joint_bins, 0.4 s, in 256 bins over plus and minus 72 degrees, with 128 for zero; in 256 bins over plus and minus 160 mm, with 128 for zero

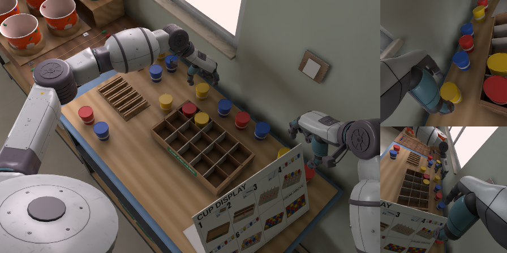R joints 140 73 -78 105 112 -80 -14, 653 -359 390, 0 0 -100, 64 77 0, 48, tips 22 11 153, 22 104 155, 8 55 93. L joints 122 28 -91 61 111 -56 -37, 950 79 104, 0 0 -100, -45 89 0, 48, tips 21 -11 153, 21 -105 155, 9 -54 92. Torso joints 334. Camera 112 -285 1169, 49 24 -84, 48 -88 2

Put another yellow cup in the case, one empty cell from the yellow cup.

128 128 128 128 128 128 128 103 128 128 128 128 128 128 128 128 128 126 128 128 128 128 129 127 88 128 124 128 128 131 128 128 128 128 128
